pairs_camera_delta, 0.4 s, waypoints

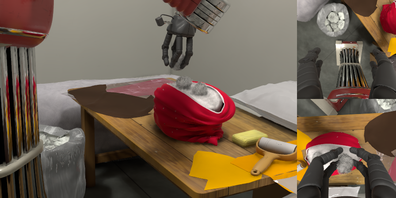R 83 -114 1467, -17 96 21, -44 -27 86, 15, tips 18 -16 147, 18 15 146, -18 17 147, -18 -17 147. L -319 -327 1336, -2 96 29, 95 10 -29, 126, tips 18 74 147, 18 -74 147, -18 -74 147, -18 74 147. Camera 522, 2 -96 -29

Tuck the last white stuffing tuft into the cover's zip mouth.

R: position x=+8 y=+0 z=+3 rotation rx=-0.1 ry=-0.1 rz=+0.3 grip=+1 thumb thumb_x=+0 thumb_y=+0 thumb_z=+0 index index_x=+0 index_y=+0 index_z=+0 middle middle_x=+0 middle_y=+0 middle_z=+0 ring ring_x=+0 ring_y=+0 ring_z=+0
